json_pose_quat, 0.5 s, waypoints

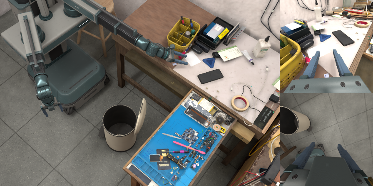R 491 -390 660, 0 0 -100, -41 -91 0, 80. L 848 375 788, 61 64 -46, 73 -69 0, 46. Camera 1368 -644 2309, -32 37 -87, 73 69 3
{"right": {"position": [0.491, -0.390, 0.660], "rotation": [0.001, -0.978, 0.208, -0.001], "gripper": 0.080}, "left": {"position": [0.848, 0.375, 0.788], "rotation": [0.204, -0.785, -0.339, -0.476], "gripper": 0.046}}

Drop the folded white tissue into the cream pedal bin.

{"right": {"position": [0.490, -0.391, 0.661]}, "left": {"position": [0.851, 0.411, 0.776], "rotation": [0.291, -0.697, -0.520, -0.398]}}
